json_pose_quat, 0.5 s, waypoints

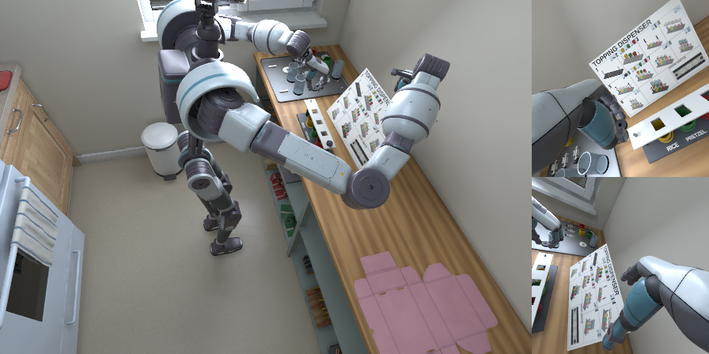R 724 -195 1229, 1 -1 -100, 64 77 0, 119, tips 21 -14 152, 30 130 154, 6 130 155. L 563 151 1051, 0 0 -100, -99 13 0, 19, tips 21 -37 153, 30 -77 155, 6 -75 154. Base. Camera -134 -870 2012, 24 51 -83, 94 -34 7
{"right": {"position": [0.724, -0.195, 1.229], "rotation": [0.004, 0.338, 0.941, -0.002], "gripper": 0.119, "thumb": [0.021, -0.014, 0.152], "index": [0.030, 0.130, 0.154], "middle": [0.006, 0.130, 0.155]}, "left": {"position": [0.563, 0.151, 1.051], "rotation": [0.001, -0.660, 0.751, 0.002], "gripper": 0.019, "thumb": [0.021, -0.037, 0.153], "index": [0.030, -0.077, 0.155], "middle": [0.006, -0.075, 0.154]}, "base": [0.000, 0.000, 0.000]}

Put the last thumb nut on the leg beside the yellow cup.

{"right": {"position": [0.724, -0.194, 1.230]}, "left": {"position": [0.559, 0.148, 1.008], "rotation": [0.001, -0.657, 0.754, 0.001], "gripper": 0.004, "thumb": [0.024, -0.058, 0.147], "index": [0.030, -0.062, 0.150], "middle": [0.006, -0.070, 0.151]}}
